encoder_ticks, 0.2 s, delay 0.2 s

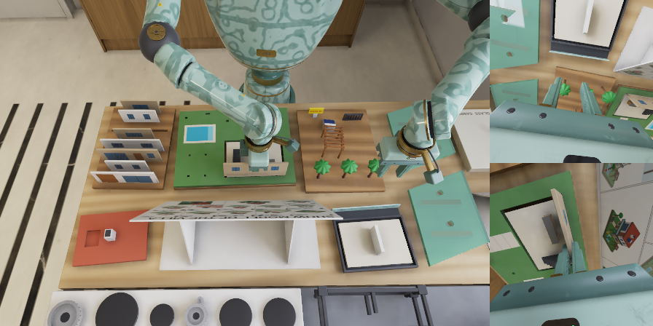R joints 77 3 -99 68 -131 92 -58, 474 7 84, 0 -4 -100, 99 16 -1, 5. L joints 84 54 -92 88 -124 96 12, 500 338 172, 0 0 -100, 11 -99 0, 36. Torso joints 408. Base. Camera 915 48 878, -49 -8 -87, -13 99 -2
2924,2085,926,2825,552,3100,1384,5,3007,2661,1003,3051,632,3138,2189,36,408,0,0,2048

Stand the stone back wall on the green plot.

2914,2078,924,2811,551,3090,1382,0,3007,2661,1003,3051,632,3138,2189,36,408,0,0,2048
